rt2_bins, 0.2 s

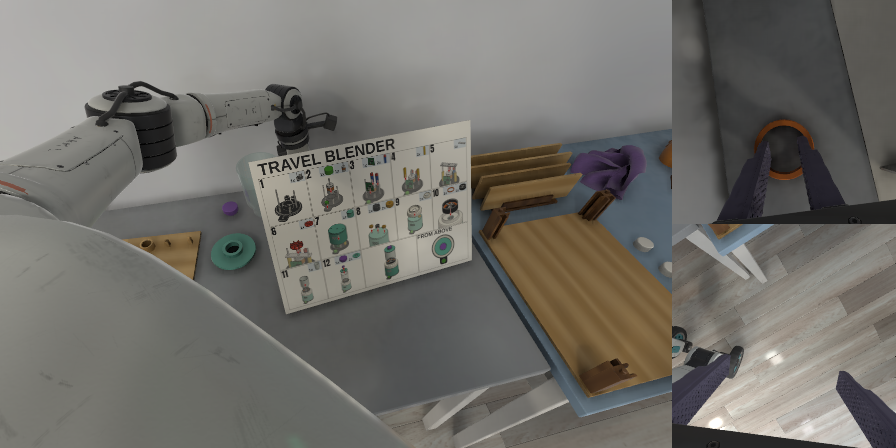R 330 -410 964, 0 0 -100, 18 -98 0, 128. L 584 448 786, 13 -12 -98, -66 -75 0, 33. Base. Head 36 49. Camera 133 46 1360, 53 39 -76, 59 -81 0

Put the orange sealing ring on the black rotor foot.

0 128 128 128 128 128 128 0 128 128 157 128 128 128 154 128 128 128 128 128
